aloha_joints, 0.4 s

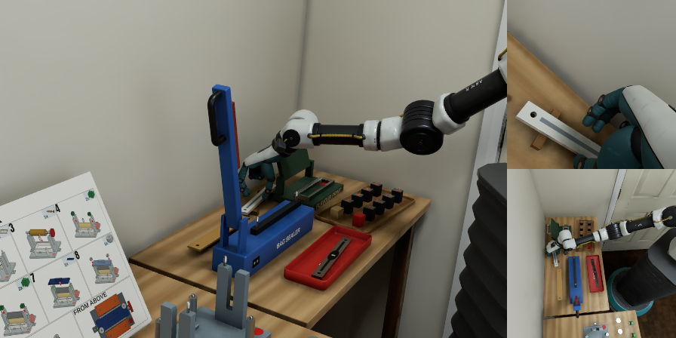R joints 29 36 46 28 -45 4, 505 -602 39, -1 1 -100, 89 -45 -1, 35, tips 15 22 124, 24 72 125, 6 72 125, -10 40 66, -22 39 60. Torso joints 452. Base. Camera 715 1134 748, -11 -93 -34, -99 9 7
[0.504, 0.623, 0.811, 0.497, -0.793, 0.075, 0.37, 0.015, 0.022, 0.124, 0.024, 0.072, 0.125, 0.006, 0.072, 0.125, -0.010, 0.040, 0.066, -0.022, 0.039, 0.060, 0.452, 0.000, 0.000, 0.000]

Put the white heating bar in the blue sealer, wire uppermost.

[0.521, 0.604, 0.747, 0.489, -0.736, 0.051, 0.41, 0.015, 0.020, 0.124, 0.024, 0.074, 0.125, 0.006, 0.074, 0.125, -0.010, 0.040, 0.066, -0.021, 0.039, 0.060, 0.452, 0.000, 0.000, 0.000]
